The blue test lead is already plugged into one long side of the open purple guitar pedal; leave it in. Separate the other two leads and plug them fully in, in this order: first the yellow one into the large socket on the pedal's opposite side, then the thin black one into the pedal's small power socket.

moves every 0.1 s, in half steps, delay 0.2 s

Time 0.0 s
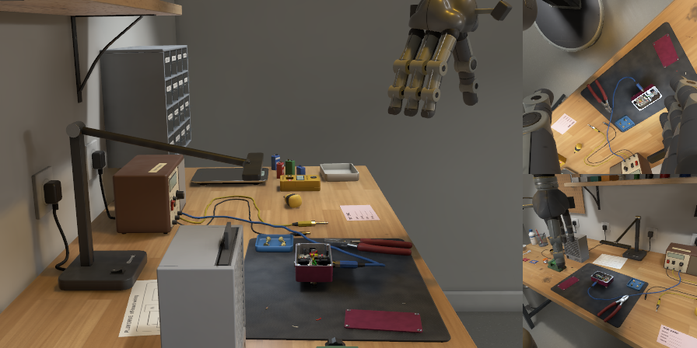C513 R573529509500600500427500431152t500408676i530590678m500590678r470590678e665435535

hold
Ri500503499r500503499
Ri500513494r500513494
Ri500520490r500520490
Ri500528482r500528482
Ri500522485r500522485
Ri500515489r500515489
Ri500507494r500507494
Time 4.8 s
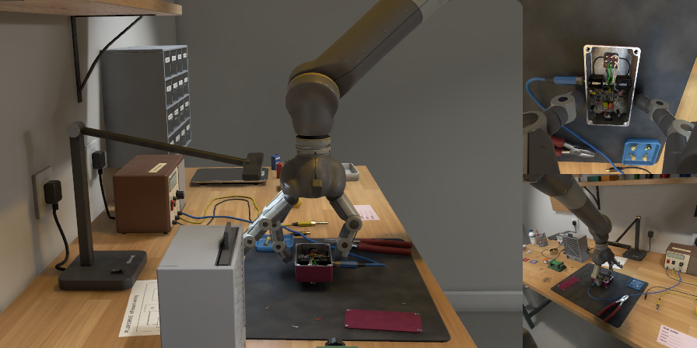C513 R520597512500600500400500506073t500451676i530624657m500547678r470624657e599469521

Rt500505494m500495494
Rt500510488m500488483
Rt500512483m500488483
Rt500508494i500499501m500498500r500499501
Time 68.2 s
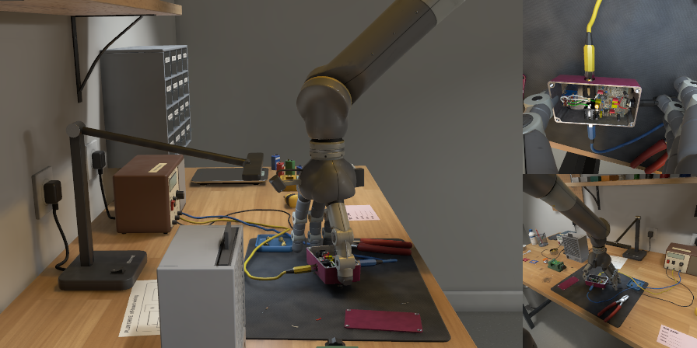C513 R527598509502600495478505597140t500415676i530595676m500578679r470595676e603468510

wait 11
R501500503502500501500
hold
R501498503502500501500
R501498503502500501500t500534505
R501498503503500502500
R501498503
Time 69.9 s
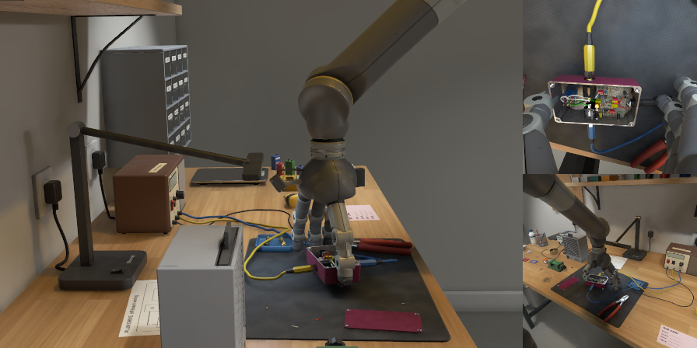C513 R527597509501600496478504597139t500415676i530595676m500578679r470595676e604468509

R501498503503500499500
hold
R499498502
hold
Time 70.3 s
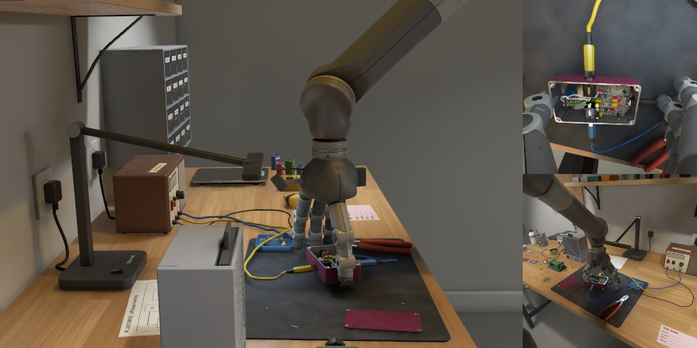C513 R527597510501600499478501598140t500416676i530595676m500578679r470595676e605468508

hold
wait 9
Rt500527506i500505497m500458503r500506498
Rt500509504i500517491m500484504r500516491
Rt500496501i500523487m500506501r500525485
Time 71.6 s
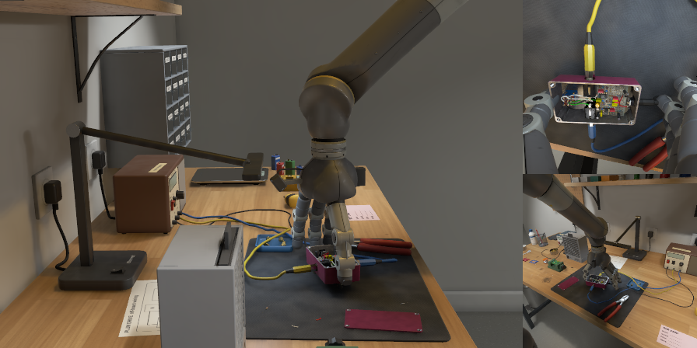C513 R527597510501600499478501598140t500416676i530595676m500579679r470595676e605468508

R500498500t500494500i500521486m500510499r500521486
Rt500493499i500514490m500510499r500515488
R500500500500500500500t500495499i500505496m500506499r500507494
R500496500t500498500i500505496m500501500
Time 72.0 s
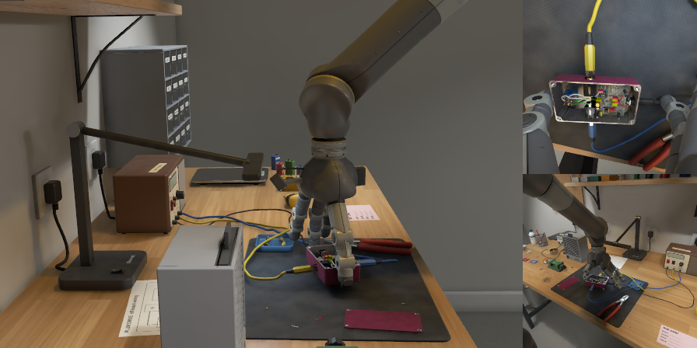C513 R527597510500600499478501598152t500411676i530618663m500588678r470620661e605468508

R502490501i500505496m500498500
R502480501t500501500
R502472501t500501500m500499500
R505464510t500501500e519484500
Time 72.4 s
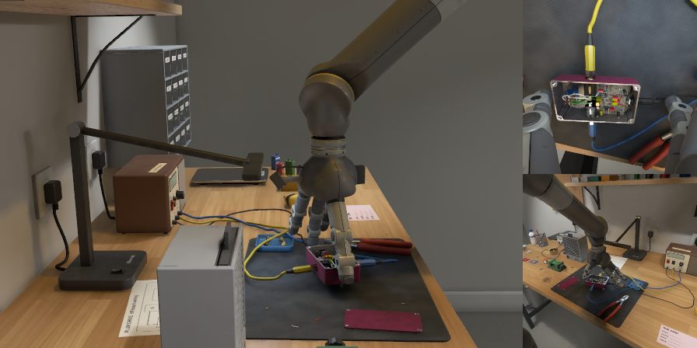C513 R527595510500600499478501598152t500407676i530623659m500590678r470624657e606466508

R511460521i500501499
R519462538
R525464555
R528468562
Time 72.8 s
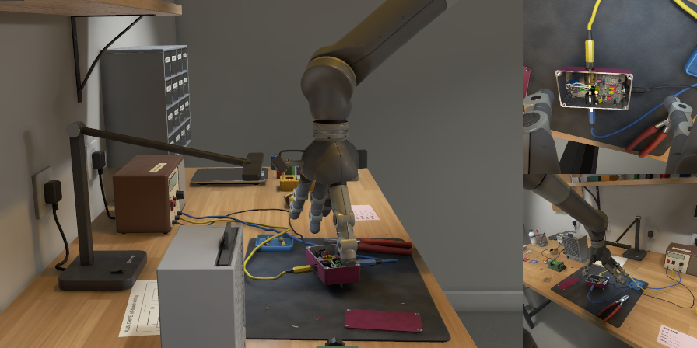C513 R528587513500600499478501597152t500409676i530624657m500590678r470625657e610462510

R526472556
R520480543
R514486527
R508494514
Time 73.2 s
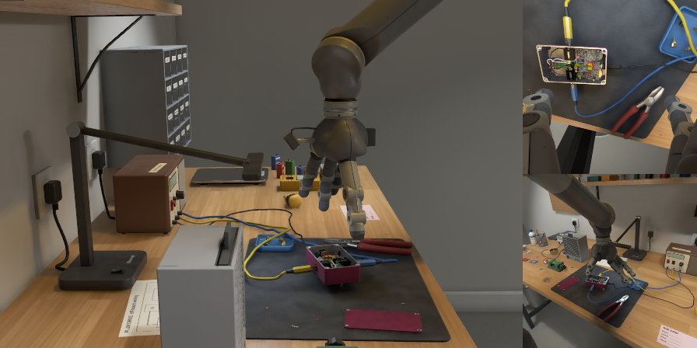C513 R534580526500600499478501598152t500409676i530625657m500590678r470625657e615456516

hold
hold
R500500500
hold
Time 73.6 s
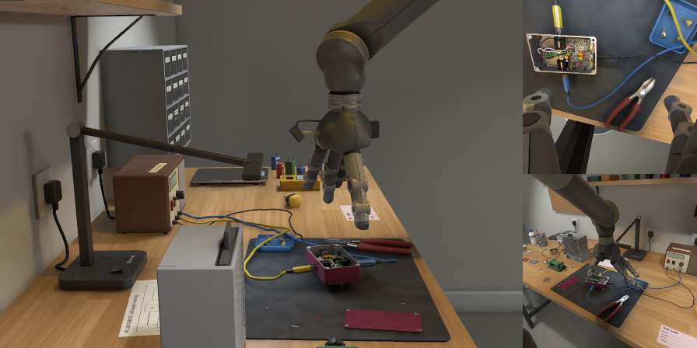C513 R535580528500600499478501598152t500409676i530625657m500590678r470625657e616455517

hold
hold
hold
hold
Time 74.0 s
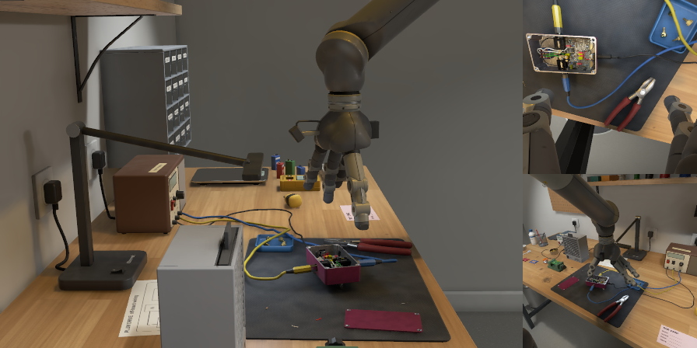C513 R535580528501600499478501598152t500409676i530625657m500590678r470625657e616455517

hold
hold
hold
hold
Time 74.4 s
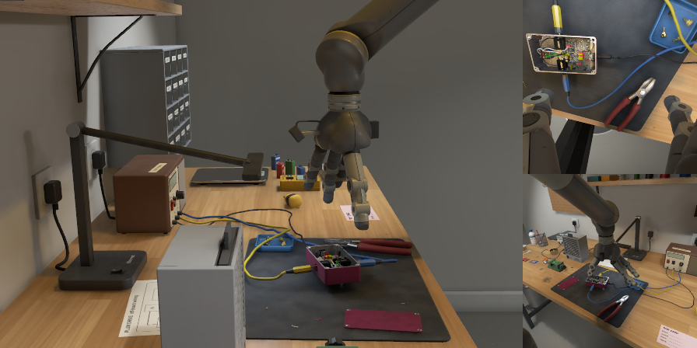C513 R535580528501600499478501598152t500409676i530625657m500590678r470625657e616455517

done
